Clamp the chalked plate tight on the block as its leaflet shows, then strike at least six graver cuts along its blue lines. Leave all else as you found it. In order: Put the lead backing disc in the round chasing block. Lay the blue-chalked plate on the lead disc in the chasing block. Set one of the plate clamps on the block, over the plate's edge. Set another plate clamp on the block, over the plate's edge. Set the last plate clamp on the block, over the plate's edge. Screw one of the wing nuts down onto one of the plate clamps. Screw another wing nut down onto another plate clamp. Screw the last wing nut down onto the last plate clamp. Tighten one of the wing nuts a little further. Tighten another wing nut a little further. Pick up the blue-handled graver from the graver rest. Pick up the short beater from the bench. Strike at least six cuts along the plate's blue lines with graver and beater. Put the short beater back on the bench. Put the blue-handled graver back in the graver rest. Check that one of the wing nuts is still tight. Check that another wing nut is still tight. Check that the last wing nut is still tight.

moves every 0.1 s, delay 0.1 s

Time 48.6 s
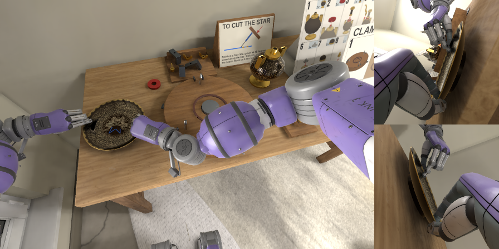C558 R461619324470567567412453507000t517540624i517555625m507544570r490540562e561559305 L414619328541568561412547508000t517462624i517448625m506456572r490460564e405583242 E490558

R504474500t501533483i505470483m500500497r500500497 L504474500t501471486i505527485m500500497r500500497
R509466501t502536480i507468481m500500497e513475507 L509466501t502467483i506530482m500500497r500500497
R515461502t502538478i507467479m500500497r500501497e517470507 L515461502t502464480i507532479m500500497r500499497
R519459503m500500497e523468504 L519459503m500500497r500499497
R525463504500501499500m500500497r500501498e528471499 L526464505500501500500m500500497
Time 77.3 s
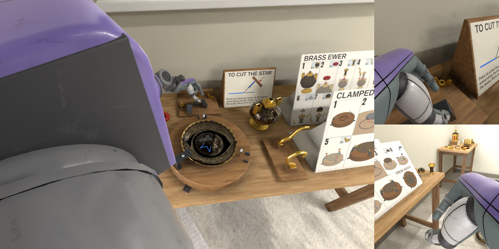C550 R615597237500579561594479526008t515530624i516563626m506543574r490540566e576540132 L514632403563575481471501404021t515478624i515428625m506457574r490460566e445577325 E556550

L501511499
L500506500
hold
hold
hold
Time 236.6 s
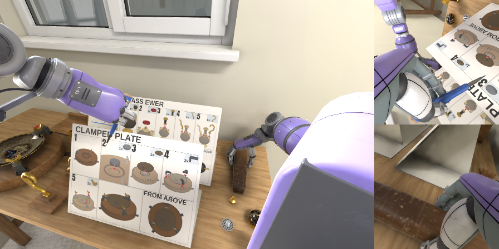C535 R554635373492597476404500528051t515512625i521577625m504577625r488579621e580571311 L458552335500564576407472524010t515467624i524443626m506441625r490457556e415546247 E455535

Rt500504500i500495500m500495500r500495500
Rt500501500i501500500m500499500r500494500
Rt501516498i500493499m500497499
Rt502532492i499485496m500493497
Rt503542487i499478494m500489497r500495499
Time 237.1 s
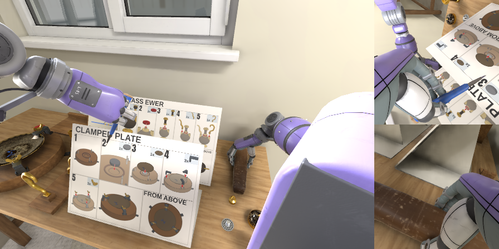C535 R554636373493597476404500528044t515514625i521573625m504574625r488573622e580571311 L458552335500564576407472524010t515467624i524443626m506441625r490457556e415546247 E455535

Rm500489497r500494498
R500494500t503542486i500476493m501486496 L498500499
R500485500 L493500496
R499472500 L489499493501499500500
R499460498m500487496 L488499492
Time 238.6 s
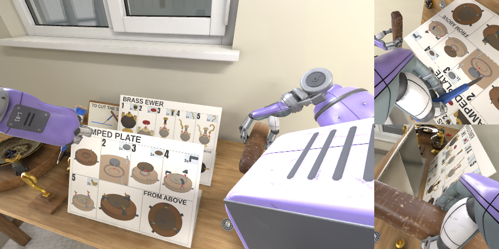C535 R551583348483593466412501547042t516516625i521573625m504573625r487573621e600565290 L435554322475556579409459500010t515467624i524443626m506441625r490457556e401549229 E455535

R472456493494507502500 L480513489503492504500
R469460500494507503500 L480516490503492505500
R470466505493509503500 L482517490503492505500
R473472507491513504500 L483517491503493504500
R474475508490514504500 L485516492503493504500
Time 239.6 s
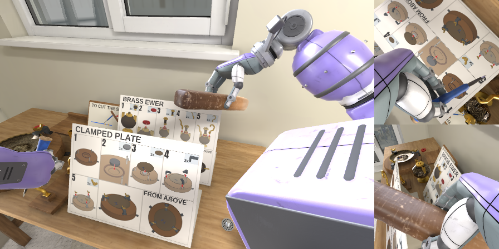C535 R516549351462580453433511573042t515516625i521573625m504573625r487574621e595548307 L417568313450543575418448475010t515467624i524443626m506441625r490457556e396559210 E455535

R449493510493510499500 L493506496
R449499510493511498500 L497503498
R450503509492511497500
R449505510490512496500
R446506510490512495500e462466522
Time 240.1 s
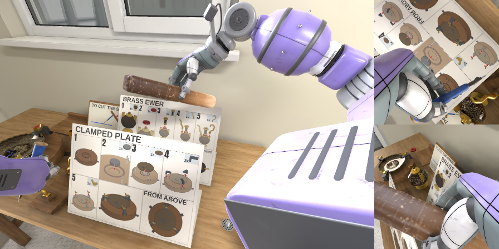C535 R488547356456574449448526581042t515516625i521573625m504573625r487574621e584529319 L414570311450543575418448475010t515467624i524443626m506441625r490457556e396560208 E455535

R446506510491512494500 Lt502480492i498510496m499508496
R445506510491511494500
R447505510492511495500
R448505510492511495500
R450504510492510495500
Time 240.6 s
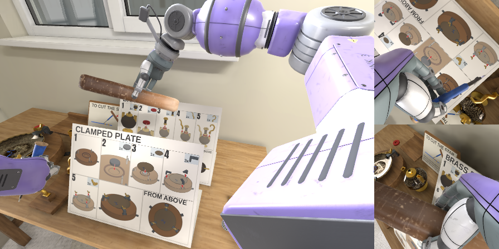C535 R458551361453569445469545584042t515516625i521573625m504573625r487574621e559512330 L414571311450543575418448475009t515466624i524443626m506441625r490457556e396560208 E455535

R455504509493508496500
R461503507495507498500
R474502504497504499500
R489500502499502499500
R499499501
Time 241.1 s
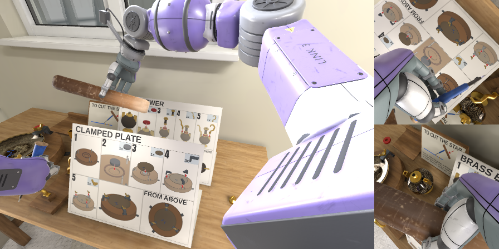C535 R438553364451566443481556581042t515516625i521573625m504573625r487574621e533508332 L414571311450543575418448475009t515466624i524443626m506441625r490457556e396560208 E455535

hold
hold
R501499501
R505497501501500501500
R513494502501500502500
R522491504501500503500
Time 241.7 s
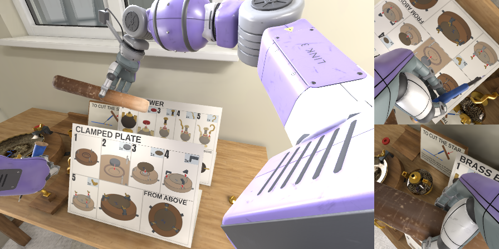C535 R439553365450567444482555582042t515516625i521573625m504573625r487574621e533507332 L414571311450543575418448475009t515466624i524443626m506441625r490457556e396560208 E455535

R531489504501499504500
R538488503502499505500e541509499
R543488501503499505500e546511496
R547487498503498506500
R549488494503497507500
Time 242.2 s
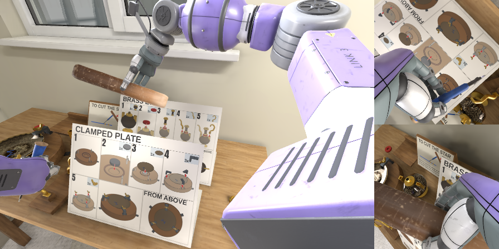C535 R456547366445564446477550583042t515516625i521573625m504573625r487574621e552510331 L414570311450543575418448476009t515466624i524443626m506441625r490457556e396560207 E455535

R548491490503497507500
R546493486503497508500
R543495482503496508500
R538497479502495508500
R532499478502495507500
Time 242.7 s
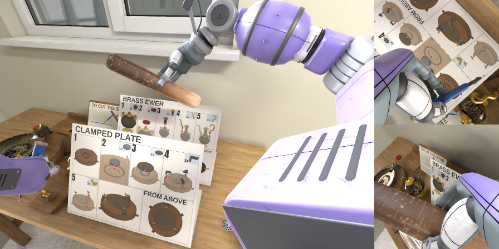C535 R481543360439560448466540585042t515516625i521573625m504573625r487574621e579524322 L414570311450543575418448476009t515466624i524443626m506441625r490457556e396560208 E455535

R526501478502496506500
R520501479502496506500
R514501482501496505500
R509500487500497503500
R505500493
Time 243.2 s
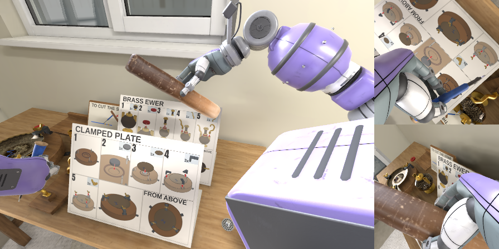C535 R494543349436554445456532584042t515516625i521573625m504573625r487574621e591540313 L414570311450543575418448476009t515466624i524443626m506441625r490457556e396560208 E455535

R502500497500499501500
hold
R500499500500500500500
hold
Re497503502
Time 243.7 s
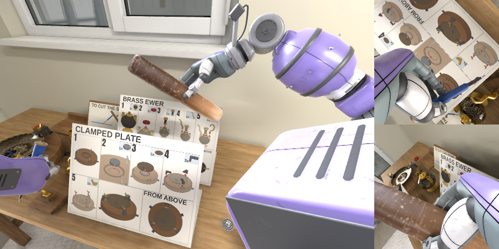C535 R495543347436553444454531583042t515516625i521573625m504573625r487574621e592542311 L414570311450543575418448475009t515466624i524443626m506441625r490457556e396560208 E455535

hold
Rt503542486i499476493r502494499e496510502
Re493514504
Re493515504
Re492515504
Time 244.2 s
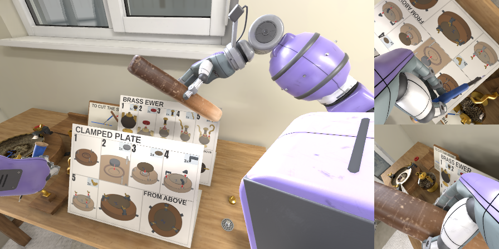C535 R495543347436553444454531583042t515516625i521573625m504574625r488574621e590547313 L414571312450543575418448475009t515466624i524443626m506441625r490457556e396560208 E455535

R501499500e491515504
Re488517505 Lt502481493i498511496
Re486520505
Re483521506
Re481522506
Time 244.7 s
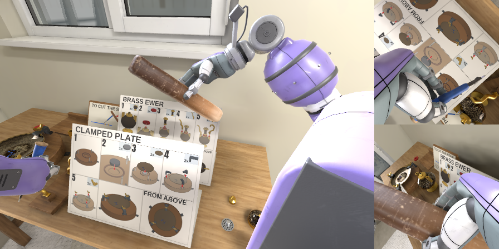C535 R495544347436553444454531583042t515516625i521573625m504574625r489574621e584556315 L414571312450543575418448475009t515466624i524443626m506441625r490457556e396560208 E455535

Re477522507
Re474523507
Re472521507
Rt504542486r500494499e478514505
hold
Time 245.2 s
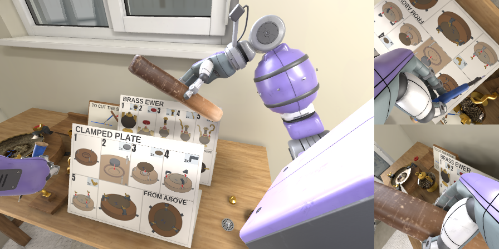C535 R495543347436553444454531583042t515516625i521573625m504574625r489574621e572568318 L414571311450543575418448475009t515466624i524443626m506441625r490457556e396560208 E455535

hold
hold
R500499500
hold
R500493499e509489499 L500493500501500500500e501496499
R501484499501500501500e518475496 L500484500e503488498
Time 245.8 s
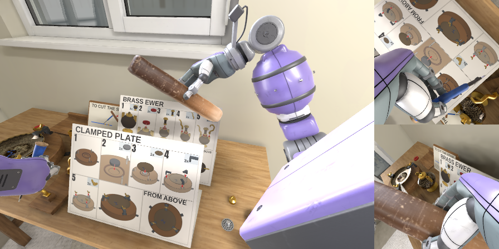C535 R495544347436553444454532583042t515516625i521573625m504574625r488574621e569570319 L414571312450543575418448475009t515466624i524443626m506441625r490457556e396560208 E455535

R502481499e520468494 L500481499e505482497
R501487500500500500500e517472494 L500488499e506485497
R499498501499500499500e512483495 L500500500
R499503501e507493498 L500505500
hold
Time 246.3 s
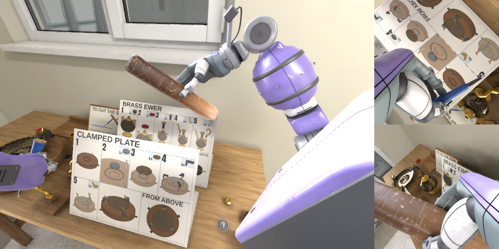C535 R492544350436553444454531583042t515516625i521573625m504574625r488574621e575564319 L412571314450542575418448475009t515466624i524443626m506441625r490457556e395561209 E455535

L500499500
L500497500500500500500
hold
B501501499
B502503498
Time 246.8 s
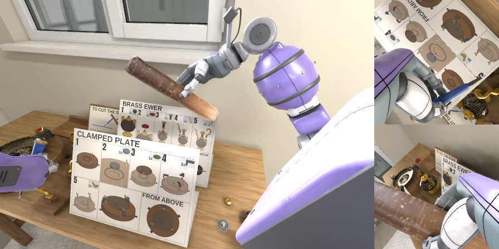C535 R493544349436553444454531583042t515516625i521573625m504574625r488574621e576563319 L412571314450543575418448475009t515466624i524443626m506441625r490457556e396561209 E455535

B504506497
B505508495
Rt505542486r500494499 B507510494
B509512493
L500500500 B510514491
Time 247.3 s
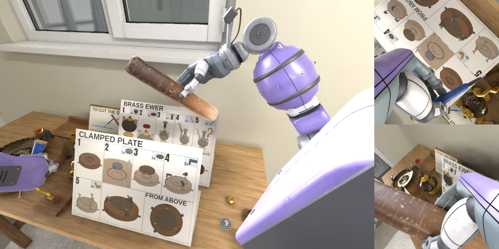C535 R493544349436553444454531583042t515516625i521573625m504573625r488574621e576563319 L412571314450543575418448475009t515466624i524443626m506441625r490457556e396561209 E455535

B512516489
B513519488
B514521488
B516522487
B517524485
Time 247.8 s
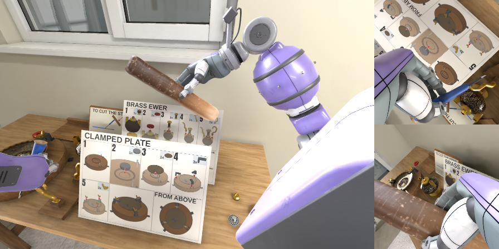C535 R493544349436553444454531583042t516516625i521573625m504573625r488574621e577563319 L412571314450543575418448475009t515466624i524443626m506441625r490457556e397561209 E455535

B518525484
B520527483
B521529482
B522531480
B523532480
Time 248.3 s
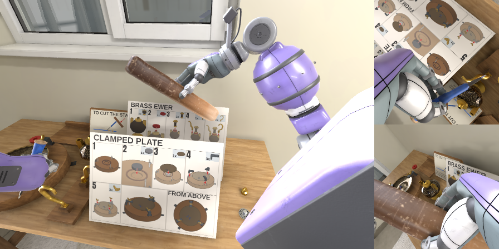C535 R493544349436553444454531583042t516516625i521573625m504573625r488574621e577563319 L412571314450543575418448475009t515466624i524443626m506441625r490457556e397561208 E455535

B525534479
B525535478
B526536478
Rt503542486 B526536477
B527536477
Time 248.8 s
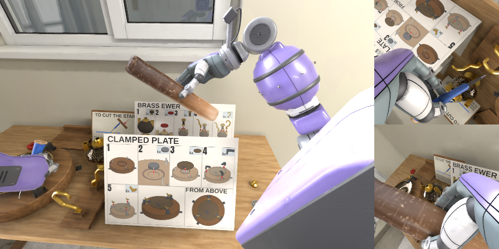C535 R493544349436553444454531583042t516516625i521573625m504573625r488574621e578563320 L412571314450543575418448475009t515466624i524443626m506441625r490457556e398561209 E455535

B528538476
B528538476
B529540475
B529540475
B529540475
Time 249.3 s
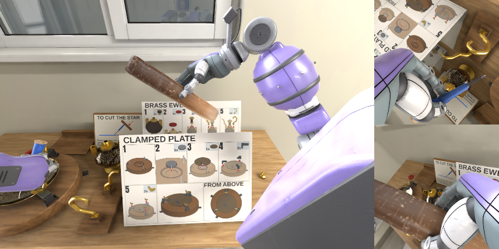C535 R493544349436553444454531583042t516516625i521573625m504573625r488574621e578563320 L412571314450543575418448475009t515466624i524443626m506441625r490457556e398561209 E455535

B529540475
B529539475
B529539475
B528539476
Rt502542486 B528540475
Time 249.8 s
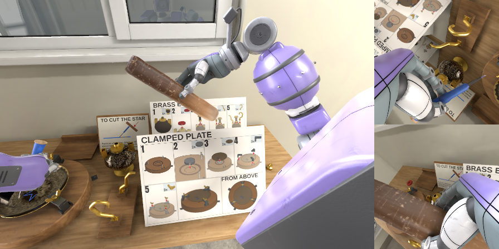C535 R493544349436553444454531583042t516516625i521573625m504573625r488574621e578563320 L412571314450543575418448475009t515466624i524443626m506441625r490457556e398561208 E455535

B528538476
B528538476
B527538477
B526536478
B526535478
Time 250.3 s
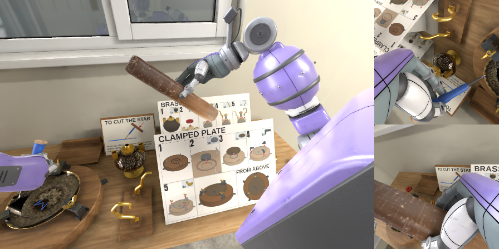C535 R493544349436553444454531583042t515516625i521573625m504573625r488574622e578563319 L412572314450543575418448475009t515466624i524443626m506441625r490457556e398561208 E455535

B525534478
B524533479
B522531481
B522531481
B521529482
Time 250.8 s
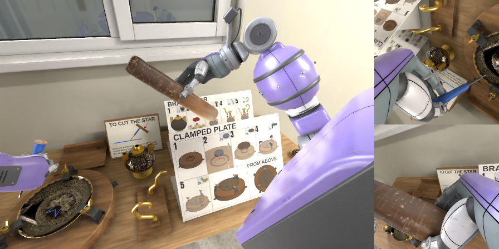C535 R493544349436553444454531583042t515516625i521573625m504573625r488574622e577563319 L412571314450543575418448475009t515466624i524443626m506441625r490457556e398561209 E455535

B520528482
B519526484
B518525485
Lt501482494i498512496m500508497 B515522486
B514520487
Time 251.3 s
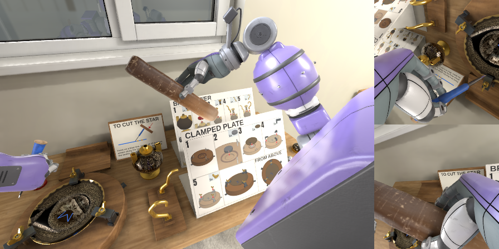C535 R493544349436553444454531583042t515516625i521573625m504573625r488574622e577563319 L412571314450543575418448475009t515466624i524443626m506441625r490457556e397561209 E455535

B513518489
B512516490
Lt503480493i497510496m499509496 B510514491
B508512493
B507510494
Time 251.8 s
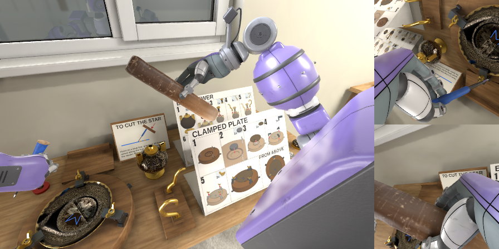C535 R493544349436553444454531583042t515516625i521573625m504573625r488574622e577563319 L412572314450543575418448475009t514467624i524444626m506440626r490457556e397561209 E455535

B505508495
B504505496
B502503498
hold
hold
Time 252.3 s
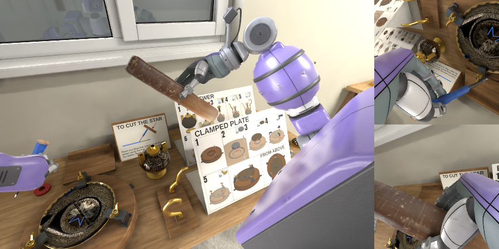C535 R493544349436553444454531583042t515516625i521573625m504573625r488574622e576563319 L412571314450543575418448475010t514467624i524444626m506440626r490457556e396561209 E455535

Lt504480493
E512503
E537508
E571515
E603521
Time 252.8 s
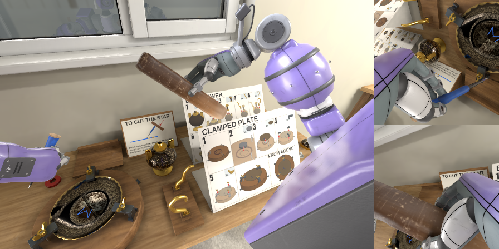C536 R503544350432553450461531586042t515516625i521573625m504573625r488574622e583563312 L419571321456543579416448482010t514467624i524444626m506441626r490457556e394561217 E460536

E623525
E627525
E614523
E586517
hold
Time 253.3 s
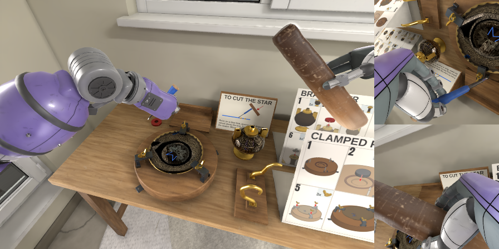C543 R573541326415553499518531593042t515516625i521573625m504573625r488574622e617560249 L488568351510543590422448534010t514467624i524444626m506441626r490457556e408558281 E495543

hold
Lt505480493
hold
hold
hold
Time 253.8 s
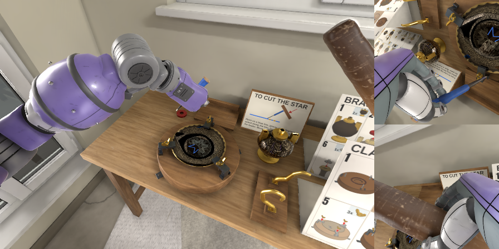C544 R584541316416553509529531590042t515516625i521573625m504573625r488574622e618559234 L503568351521543588426448543010t515467624i524443626m506441625r490457556e415557292 E502545

hold
R496504505499501499500 L502506500
R492510512497501499500 L504512501
R487515519496501499500 L506517502499500501500
R483517525495502498500 L508520502499499501500
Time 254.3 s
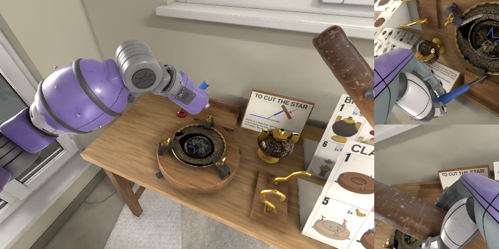C544 R582544320416554508531534589042t515516625i521573625m504573625r488574622e618559235 L504571352521543588426448543010t515467624i524443626m506441625r490457556e416559292 E502545

R479520531494503497500e498492523 L510522502499499501500
R476522536493504497500e492499534 L512526503
R474522539493504498500 L515529504499500501500
R473523540492504497500 L516532504499499501500
R473521538493503497500 L516531503498499501500
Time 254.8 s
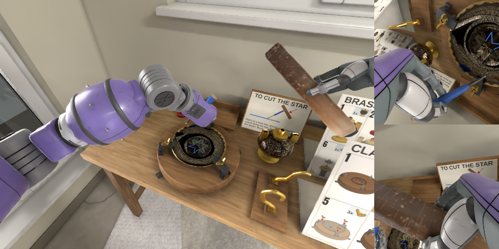C544 R570556338419559505537543582042t515516625i521573625m504573625r488574622e615557249 L511585354519545587427447543010t515467624i524443626m506441625r490457556e422564292 E502545

R473521538493503497500 L516531503498499501500
R472523539493504497500 L513531502499499502500
R474522537493504497500 L509528502
R476521533493503497500 L506525501499500501500
R479519528494503497500 L503522501
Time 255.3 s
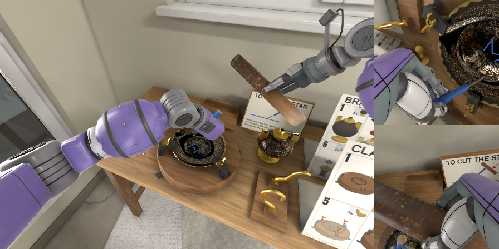C544 R556569358423564501544552573042t515516625i521573625m504573625r488574622e601559271 L518602355516548586427447543010t515467624i524443626m506441625r490457556e430571291 E502545

R484516522496502498500 L501519500
R489512515497502499500 L500515499
R495505507 L500507499
hold
R500499500
